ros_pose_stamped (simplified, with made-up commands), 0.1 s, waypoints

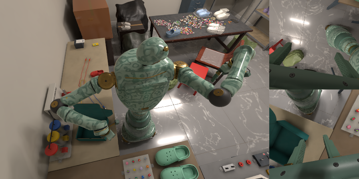R 286 -283 1064, -10 12 -99, 83 56 -1, 45. L 149 502 1306, 0 0 -100, 0 -100 0, 110. Base. Camera 547 -176 1943, -55 12 -82, 20 98 1
right_pose: {position: {x: 0.2855, y: -0.2827, z: 1.0642}, orientation: {x: -0.466, y: -0.882, z: -0.029, w: 0.069}}
right_gripper: {position: 0.0450}
left_pose: {position: {x: 0.1489, y: 0.5018, z: 1.3061}, orientation: {x: 1.000, y: 0.001, z: -0.002, w: 0.001}}
left_gripper: {position: 0.1100}
base: {forward: 0.0000, left: 0.0000, turn_left: 0.000}

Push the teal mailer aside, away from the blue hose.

right_pose: {position: {x: 0.2718, y: -0.3012, z: 1.0367}, orientation: {x: -0.398, y: -0.914, z: -0.027, w: 0.069}}
left_pose: {position: {x: 0.1487, y: 0.5022, z: 1.3058}, orientation: {x: 1.000, y: 0.000, z: 0.000, w: 0.000}}
base: {forward: -0.0003, left: -0.0002, turn_left: 0.000}
